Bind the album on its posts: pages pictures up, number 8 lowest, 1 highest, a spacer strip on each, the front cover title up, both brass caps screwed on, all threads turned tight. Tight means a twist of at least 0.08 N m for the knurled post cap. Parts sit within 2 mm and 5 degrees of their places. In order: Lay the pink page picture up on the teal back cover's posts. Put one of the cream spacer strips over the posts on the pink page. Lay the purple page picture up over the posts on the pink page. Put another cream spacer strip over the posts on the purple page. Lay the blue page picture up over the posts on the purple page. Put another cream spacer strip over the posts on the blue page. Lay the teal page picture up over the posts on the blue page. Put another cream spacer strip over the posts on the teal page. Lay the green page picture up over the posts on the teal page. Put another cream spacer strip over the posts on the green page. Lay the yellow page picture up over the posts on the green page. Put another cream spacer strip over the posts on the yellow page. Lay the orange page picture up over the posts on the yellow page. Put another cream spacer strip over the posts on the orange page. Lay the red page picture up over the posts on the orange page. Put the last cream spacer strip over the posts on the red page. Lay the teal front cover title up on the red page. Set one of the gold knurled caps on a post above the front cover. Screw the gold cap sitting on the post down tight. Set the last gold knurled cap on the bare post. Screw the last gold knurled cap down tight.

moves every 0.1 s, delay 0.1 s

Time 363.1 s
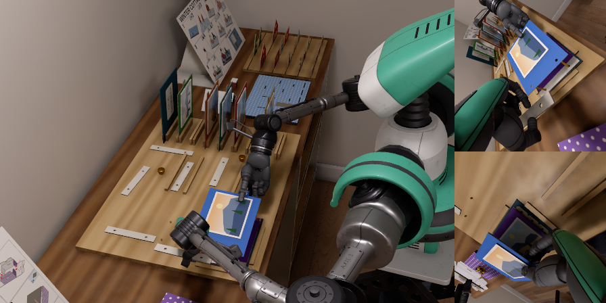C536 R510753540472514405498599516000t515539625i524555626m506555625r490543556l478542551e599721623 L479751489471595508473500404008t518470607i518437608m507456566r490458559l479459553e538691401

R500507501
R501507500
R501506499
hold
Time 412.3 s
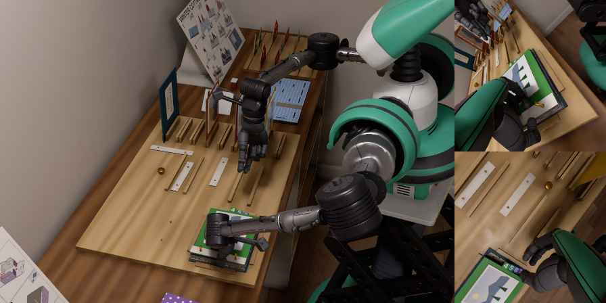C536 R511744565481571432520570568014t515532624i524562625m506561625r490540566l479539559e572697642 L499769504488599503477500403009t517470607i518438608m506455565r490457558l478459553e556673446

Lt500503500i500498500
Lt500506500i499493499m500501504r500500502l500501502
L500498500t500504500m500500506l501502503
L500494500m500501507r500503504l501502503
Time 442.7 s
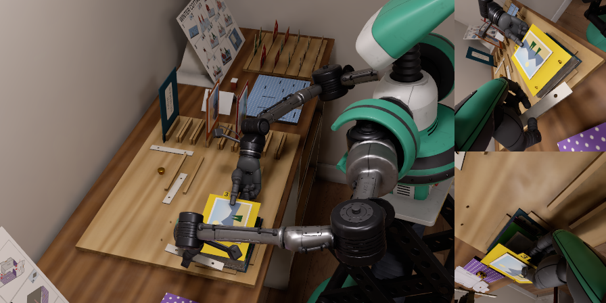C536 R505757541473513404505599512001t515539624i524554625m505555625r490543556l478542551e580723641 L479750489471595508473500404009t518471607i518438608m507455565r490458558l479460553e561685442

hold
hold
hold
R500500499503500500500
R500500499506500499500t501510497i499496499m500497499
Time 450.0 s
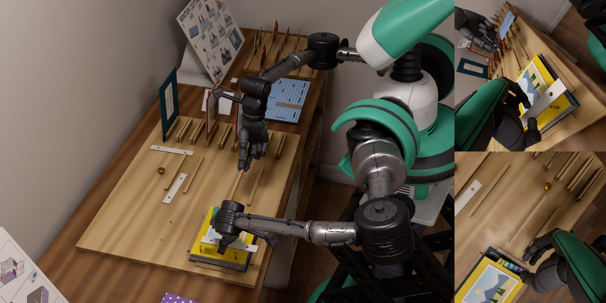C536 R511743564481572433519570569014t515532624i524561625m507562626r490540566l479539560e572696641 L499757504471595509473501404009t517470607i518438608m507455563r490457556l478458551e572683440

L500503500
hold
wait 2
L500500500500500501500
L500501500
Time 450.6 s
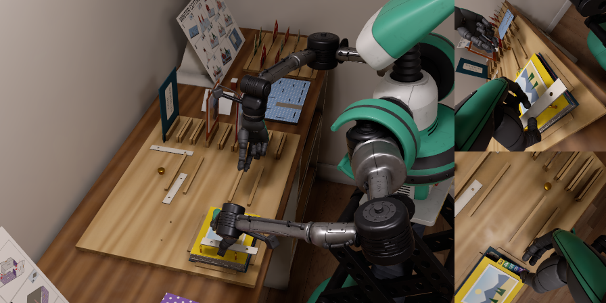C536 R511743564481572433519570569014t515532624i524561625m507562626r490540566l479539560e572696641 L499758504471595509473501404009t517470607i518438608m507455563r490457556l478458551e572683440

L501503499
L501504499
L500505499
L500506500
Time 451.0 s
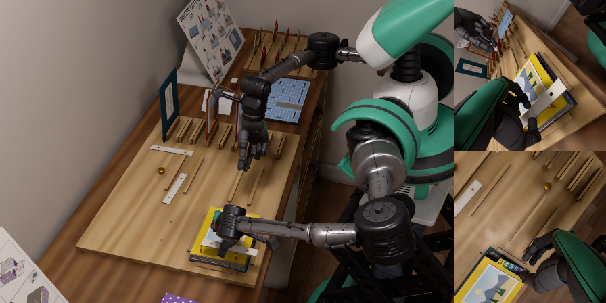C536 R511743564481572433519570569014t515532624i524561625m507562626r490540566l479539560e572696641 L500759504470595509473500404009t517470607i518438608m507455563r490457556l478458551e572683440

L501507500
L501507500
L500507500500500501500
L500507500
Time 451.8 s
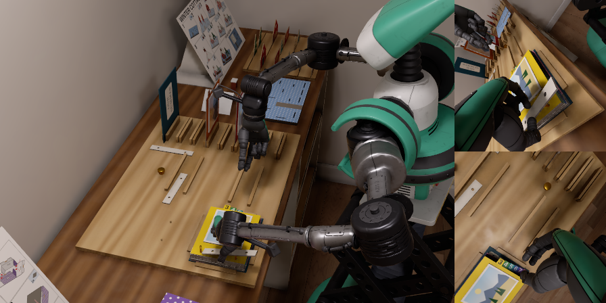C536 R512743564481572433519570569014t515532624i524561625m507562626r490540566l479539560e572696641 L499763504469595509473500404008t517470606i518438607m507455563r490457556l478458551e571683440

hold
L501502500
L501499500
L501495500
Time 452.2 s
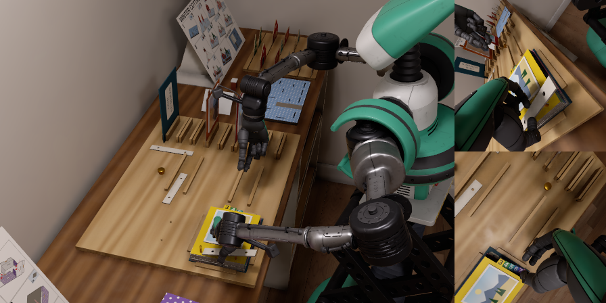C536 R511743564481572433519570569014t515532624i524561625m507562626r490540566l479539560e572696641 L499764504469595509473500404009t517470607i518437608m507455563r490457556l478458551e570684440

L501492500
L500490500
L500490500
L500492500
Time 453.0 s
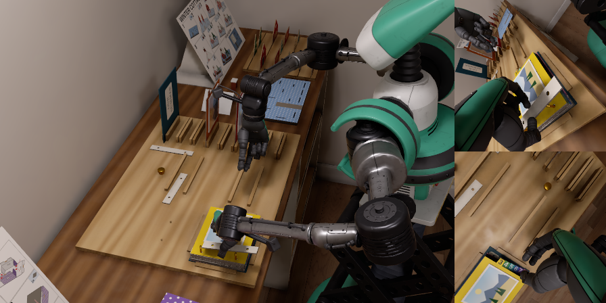C536 R511743564481572433519570569014t515532624i524561625m507562626r490540566l479539560e572696641 L499759504469595509473500404009t517470607i518437608m507455563r490457556l478458551e572683440

L500497500
L500494500
L500491500500500501500
L499490501500500502500
L498493501501499505500
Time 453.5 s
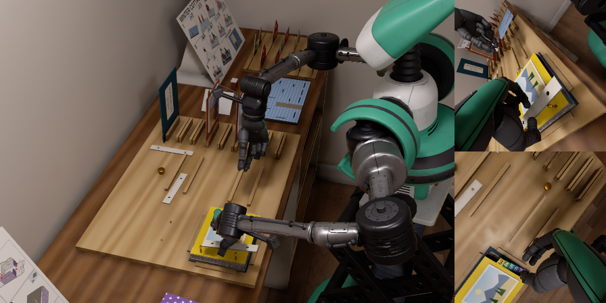C536 R511743564481572433519570569014t515532624i524561625m507562626r490540566l479539560e572696641 L499757504469595509473500404009t517470607i518437608m507455563r490457556l478458551e573682440

L497497501502499508500
L497502501502499508500
L498505501502499507500
L498506500502499505500
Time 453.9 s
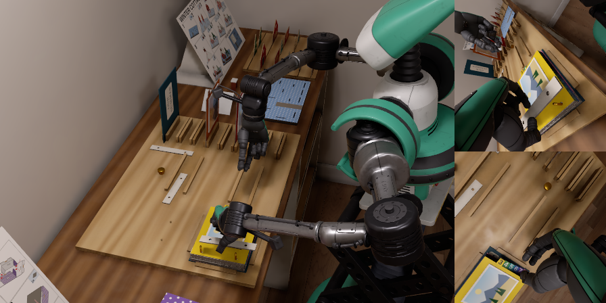C536 R511743564481572433519570569014t515532624i524561625m507562626r490540566l479539560e572696641 L498756505460591510474500403009t517470607i518437608m507455563r490457556l478458551e576683440

L499506500
L500504500500500501500
hold
hold
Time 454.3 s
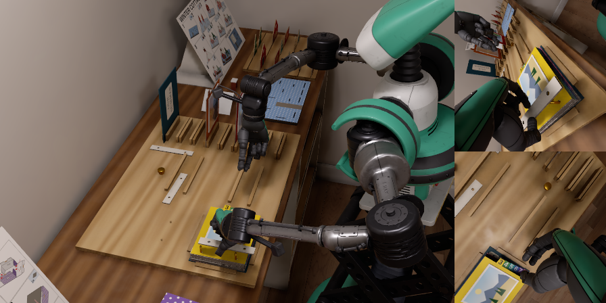C536 R511743564481572433519570569014t515532624i524561625m507562626r490540566l479539560e572696641 L497758505456589511475500403009t517470607i518437608m507455563r490457556l478458551e577683439

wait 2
L500501500
L500503500
L501504500
L501505500
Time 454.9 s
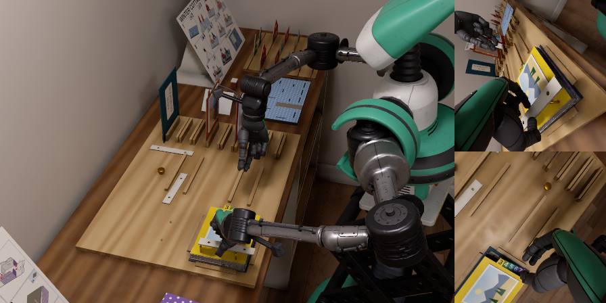C536 R511743564481572433519570569014t515532624i524561625m507562626r490540566l479539560e572696641 L497759505456589511475500403009t517470607i518437608m507455563r490457556l478458551e577684439

L501506500
L500506500
L500506500
L500507500
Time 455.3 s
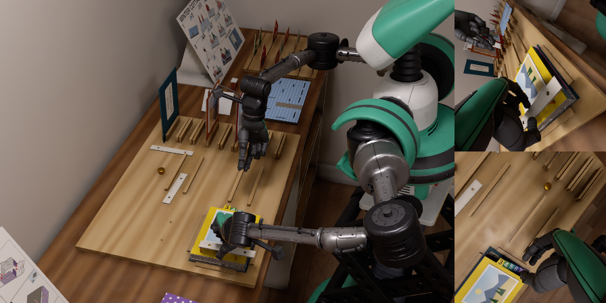C536 R511743564481572433519570569014t515532624i524561625m507562626r490540566l479539560e572696641 L497761505456589511475500403009t517470607i518437608m507455563r490457556l478458551e576684439

L500508501
L501508500
L501508500
L499507500
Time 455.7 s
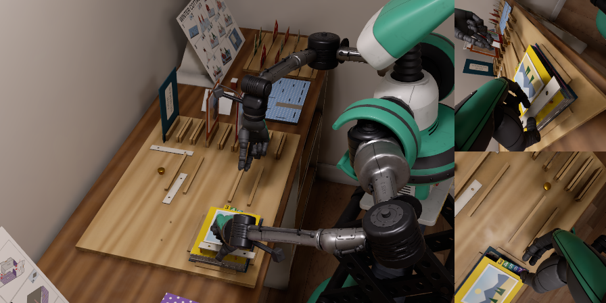C536 R512742564481571433519570569014t515532624i524561625m507562626r490540566l479539560e572696641 L498763505455589511475500403008t517469606i518437608m507455563r490457556l478458551e576684439

Lt501496499i501504499
hold
Lt500497500i500504500
Lt500497500i500504499
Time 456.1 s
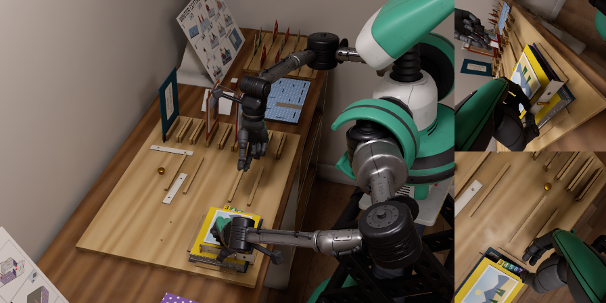C536 R511743564481572433519570569014t515532624i524561625m507562626r490540566l479539560e572696641 L497765505456589511475500403000t518463603i519445605m507455563r490457556l478458551e575685440

R500500500 Lt500499501i500503500
L500500500t500498500
R500498501501499501500 L500498500t500499499i500502499
R500496503501496502500 L500494500t500500499i500500499
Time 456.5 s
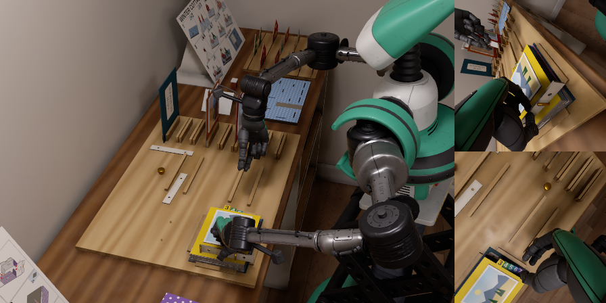C536 R511743564481572433519570569014t515532624i524561625m507562626r490540566l479539560e572696641 L498765505456589511475500403000t518461605i519446607m507455563r490457556l478458551e575685440

R499493507503493504500 L499489502500498500500t500501499i500499499
R498490511505489506500 L496484506501496499500t500503501i500498500
R498488514506486507500 L492483514501491498500t500503500i500497500
R498486516506484508500 L487485521501486497500t500505501i499494500m500500502r500501501l500501501
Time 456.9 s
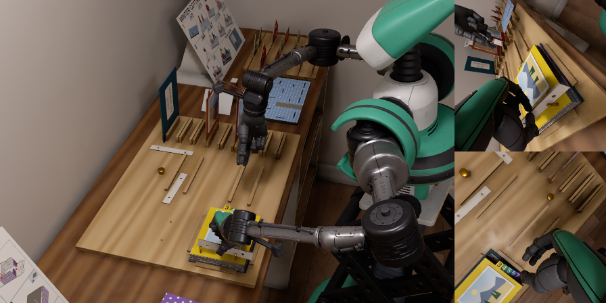C536 R511739568484574435506567574014t515532624i524561625m507562626r490540566l479539560e572694643 L496760506456589510479501402000t518463604i519444606m507455563r490457556l478458551e576683440

R498486516506484509500 L485490526502483497500t499510502i498489501m500501506r500500503l500502504
R498486516507484509500 L483495528502481497500t499510502i498489501r500501504l500501503
R498486515507484508500 L483499529502481497500t500508502i499492501m500500506r500503505l501501505
R498486515507484508500 L484501529503481496500t500504500m500500506r500503504
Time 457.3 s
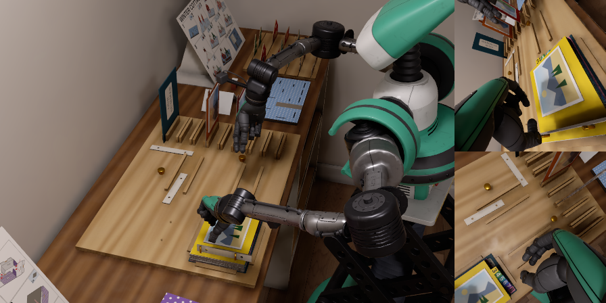C536 R510734575490578439481559579014t515532624i524561625m507562626r490540566l479539560e575690648 L490757516459591500504502400015t517474606i517432607m507456568r490458560l478460554e567679441

R499486515506484509500 L484503530503482496500r500502504l501501504
R499486516506484509500e511489514 L484503530503481496500r500500502l500500502
R498485516506484509500 L483503530503480497500r500500502l500500502
R498485515507484509500 L482502530502479497500
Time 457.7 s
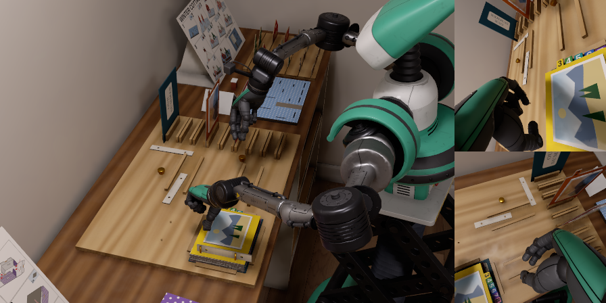C536 R510728581494583444456548576014t515532624i524561625m507562626r490540566l479539560e579686653 L483758528466594494530505405018t517476606i517430608m507456574r490460564l479461559e553680445

R499485515507484509500 L482503530502480497500r500500502
R499486515506484508500 L482502530503480497500r500499501
R499486516506484508500 L482502530503480497500
R500485516507484509500 L482502530502480496500
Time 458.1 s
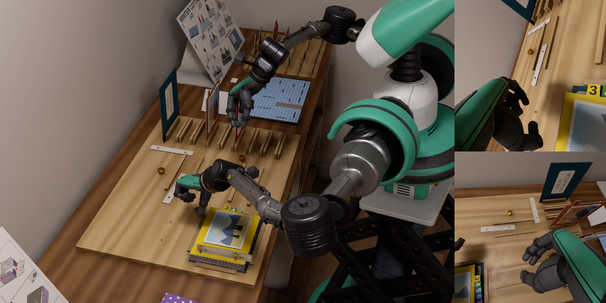C536 R509723588496587451434534567014t515532624i524561625m507562626r490540566l479539560e584683658 L476759541473596489556506418018t517476606i517430608m507456574r490460566l479461560e540690451

R500485516507484509500 L483503530502480496500
R499485515506484509500 L483503529502480497500
R499485515506484509500e516496513 L482505528502480497500
R500485516507484509500e517495512 L482506528502480496500e474516537
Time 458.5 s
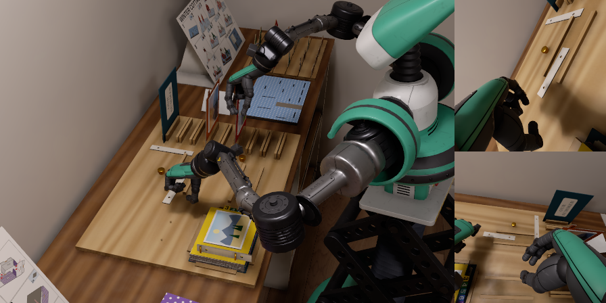C536 R509716595495591459417519552014t515532624i524561625m507562626r490540566l479539560e589682663 L469761553482597485578504437018t517476606i517430608m507456574r490460566l479461560e527700463

R500486516507485509500e516497511 L482509528502481496500e477515538
R499486515506486508500e515499510 L483512526502482497500e480514539
R500489512505488507500 L486514522501485497500
R500492508503491505500 L490511516501489498500
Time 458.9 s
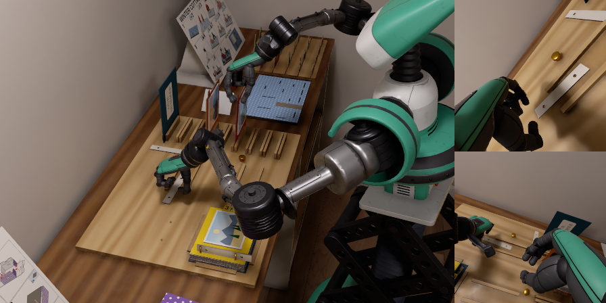C536 R508711601492594466406504534014t515532624i524561625m507562626r490540566l479539560e596680668 L462765564492599485592501460018t517476606i517430608m507456574r490460566l479461560e518706479

R500495504502495503500 L495507509501494499500
R500498501501498501500 L498503503500497500500
R500499500
hold
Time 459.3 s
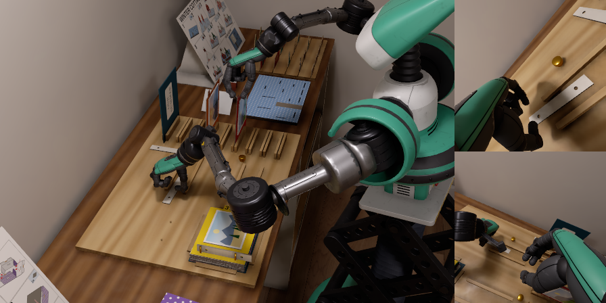C536 R508709603490594468404499528014t515532624i524561625m507562626r490540566l479539560e598681670 L460768567496599485595499468018t517476606i517430608m507456574r490460566l479461560e515709486

hold
L500502499
L500504499
L500508499
L501510499
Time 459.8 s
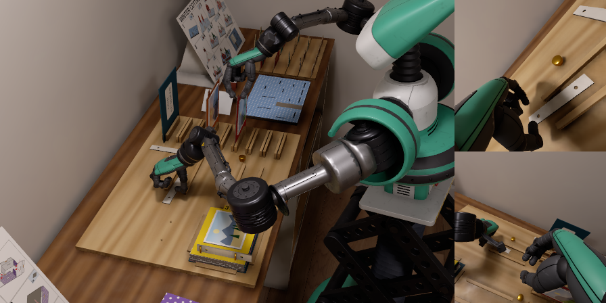C536 R508709603490594468404499528014t515532624i524561625m507562626r490540566l479539560e598681670 L460769567495599485595500468018t517476606i517430608m507456574r490460566l479461560e515709486

L501512499
L501511499
L500509500
L500507500
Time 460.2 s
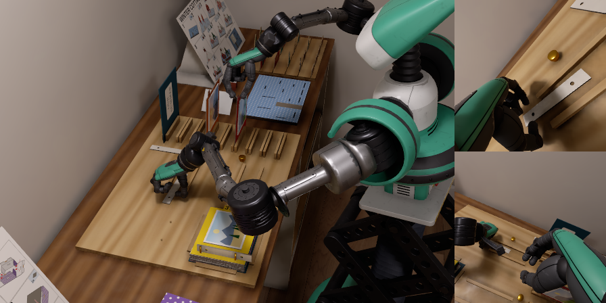C536 R508709603490594468404499528014t515532624i524561625m507562626r490540566l479539560e598681670 L460773567495599485595499468018t517476606i517430608m507456574r490460566l479461560e515711487

L500505500
L501503500
hold
L501501500
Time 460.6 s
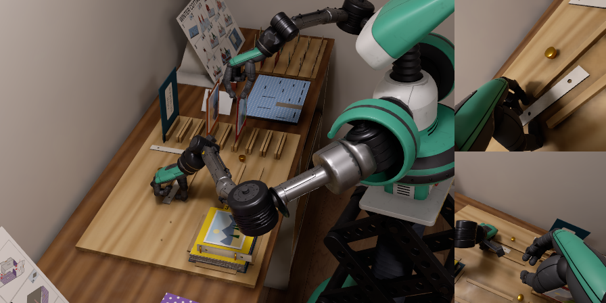C536 R508709603490594468404499528014t515532624i524561625m507562626r490540566l479539560e598681670 L460776567495599485595500468018t517476606i517430608m507456574r490460566l479461560e515712487

Lt500498500i500503500
Lt500495500i500505500
hold
Li500504500
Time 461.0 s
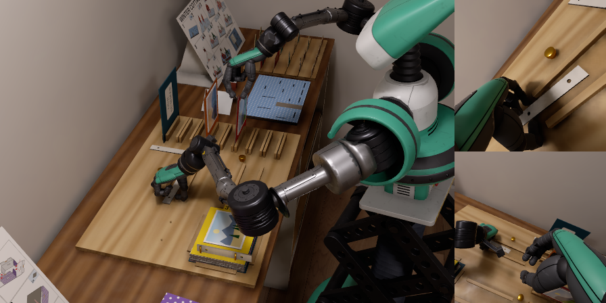C536 R508709603490594468404499528014t515532624i524561625m507562626r490540566l479539560e598681670 L460776567495599485595500468015t517474606i517433607m507456574r490460566l479461560e516712487

Li500504500
Lt500498501i500504501
L500500500t500497500i500504501
Li500502501
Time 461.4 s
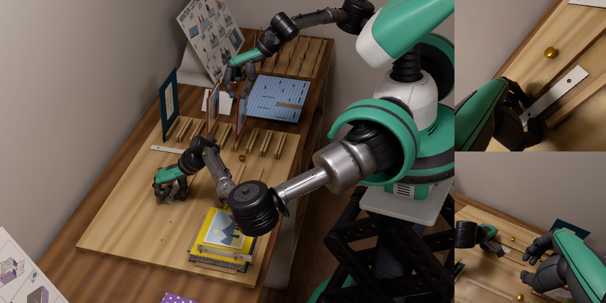C536 R508709603490594468404499528014t515532624i524561625m507562626r490540566l479539560e598681670 L460776567495599485595500468009t517471606i518437607m507456574r490460566l479461560e516712487

Lt500499499i500502499l500500499
Lt501496497i501504497m500500497r500500497l500500497
Lt501494497i501506497l501500497
Lm500500497r500500497
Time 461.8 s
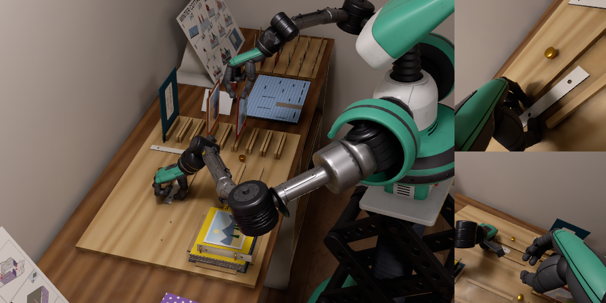C536 R508709603490594468404499528014t515532624i524561625m507562626r490540566l479539560e598681670 L460776567495599485595500468009t517470607i518438607m507456573r490460565l479461559e516712487

Lm500500497r500500497l501499498
Lm500500497l500500498
Lm500500497r500500497l500500498
Lm500500497r500500497l500500498
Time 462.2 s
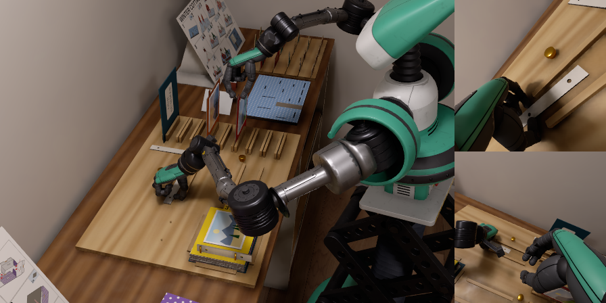C536 R508709603490594468404499528014t515532624i524561625m507562626r490540566l479539560e598681670 L460776567495599485595500468008t517470607i518437607m507456569r491460561l479460555e516712487

L500500500
L500499499m500500497r499499497l500499498
L499498497
L498497495
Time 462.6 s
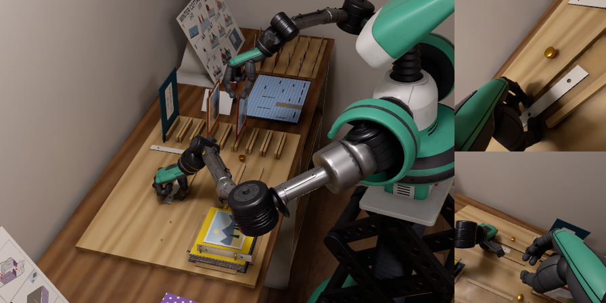C536 R508709603490594468404499528014t515532624i524561625m507562626r490540566l479539560e598681670 L460776567495599485595499468008t517470607i518437608m507456565r490460558l479460553e516712487

L498498493m500499498r500499499l500499499
L497499492t500496498i501505498m500499499
L498500493t500499499i500502499
L498500496t500501500i500499500m500501501r500501500l500501501
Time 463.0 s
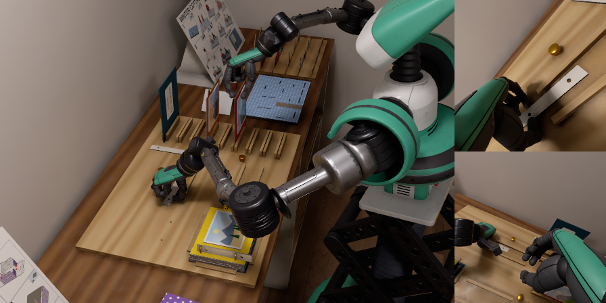C536 R508709603490594468404499528014t515532624i524561625m507562626r490540566l479539560e598681670 L460775564495599485595500468009t518470607i518437608m507455563r490458556l478459551e516711485

L499501498t500502500
Lt500503500i500498500
Lt499506500i499493500m500500504r500501502l500500502
Lm500500506r500500506l500500503
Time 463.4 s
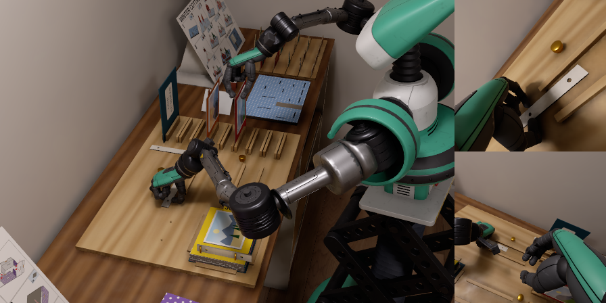C536 R508709603490594468404499528014t515532624i524561625m507562626r490540566l479539560e598681670 L459775563495599485595500468011t517472607i518436608m507456564r490459557l478460552e516711484

L501498500m500501507r500500505l501501503
L501497500m499500506r500500503l501500502
L501493502499500501500r500500502l501501503
L501490504497500501500t500499500m500499502r500500502l501501503
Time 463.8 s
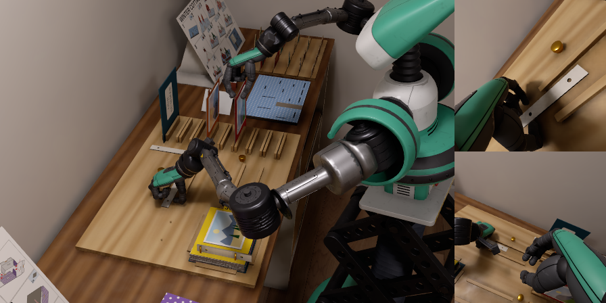C536 R508709603490594468404499528014t515532624i524561625m507562626r490540566l479539560e598681670 L459775563495599485595500468019t517477607i517430608m506457572r490460562l478460556e516711484

L503487509495500502500m500500501r500500502
L504487513492500503500m500500501r500500502l500500502
L505490514492500503500r500500502
L504494511493500502500
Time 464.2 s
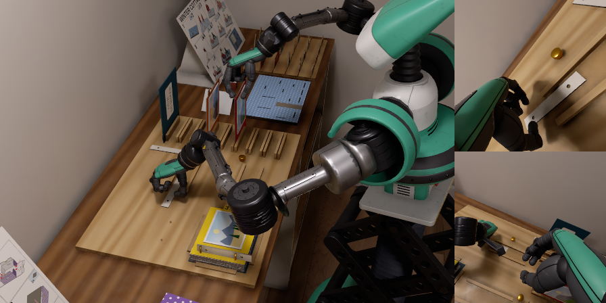C536 R508709603490594468404499528014t515532624i524561625m507562626r490540566l479539560e598681670 L460770566492597478595500468018t517476607i517430608m506457574r490460565l479461559e515711488

L502497505
hold
L500499500
hold
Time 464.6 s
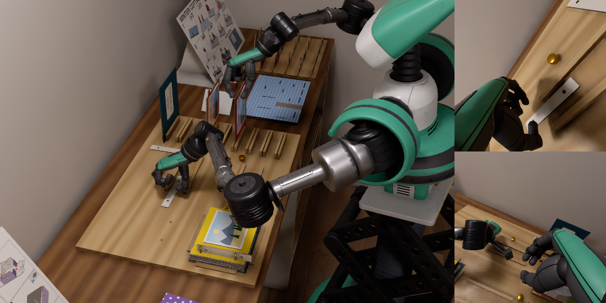C536 R508709603490594468404499528014t515532624i524561625m507562626r490540566l479539560e598681670 L461769568491596472595500468018t517476607i517430608m506456574r490460566l479461560e513711492

hold
L500502500501500500500
L501504501503499499500
L501507501505498498500e501499497
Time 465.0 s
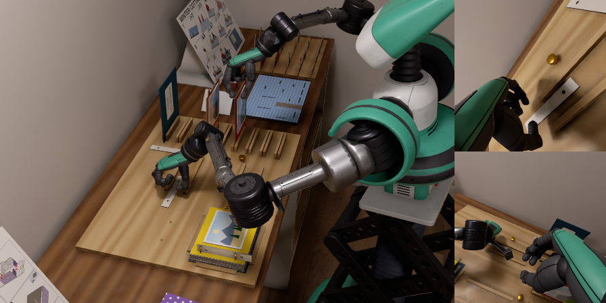C536 R508709603490594468404499528014t515532624i524561625m507562626r490540566l479539560e598681670 L461769569491596473595500468018t517476607i517430608m506456574r490460566l479461560e513711492

L502509501507497497500
L502510502507498498500
L502510502506498498500
L500509501504499499500
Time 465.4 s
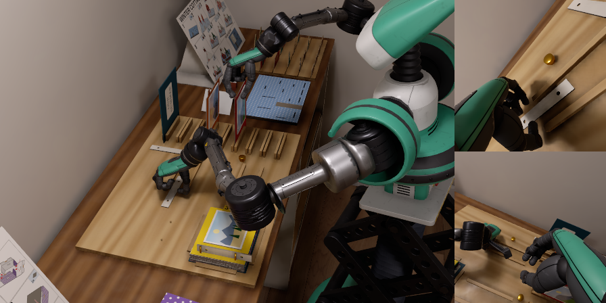C536 R508709603490594468404499528014t515532624i524561625m507562626r490540566l479539560e598681670 L462773570495598481596500471018t517476607i517430608m506456574r490460566l479461560e514712491

L500507500
L500505500501500500500
L500503500
hold
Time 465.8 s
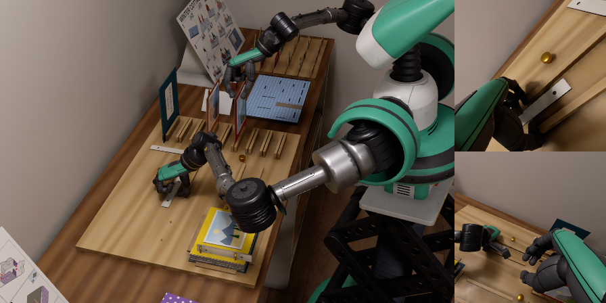C536 R508709603490594468404499528014t515532624i524561625m507562626r490540566l479539560e598681670 L462776570496599484596500472018t517476607i517430607m506456574r490460566l479461560e515713490

hold
Lt500497500i500502501
Lt501495500i501504501
Li501504501
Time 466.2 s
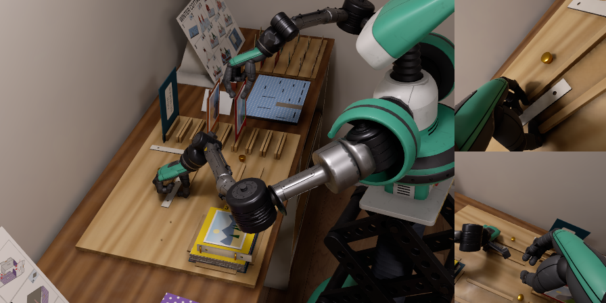C536 R508709603490594468404499528014t515532624i524561625m507562626r490540566l479539560e598681670 L461776570496599485596500472016t517474607i517431607m506456574r490460566l479461560e515713490

Li501505500
Li500505500
Lt500499499i500505500
Lt500498500i500504501
